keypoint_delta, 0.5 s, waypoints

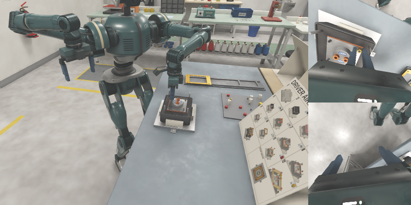R -318 369 775, 0 100 0, 68 0 74, 110. L 94 515 831, -1 100 0, 10 0 99, 18. Base. Camera 604, 0 56 83, 100 -1 0

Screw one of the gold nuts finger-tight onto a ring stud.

R500500500499500500501500499 L499501500464500479539500519 B500500500
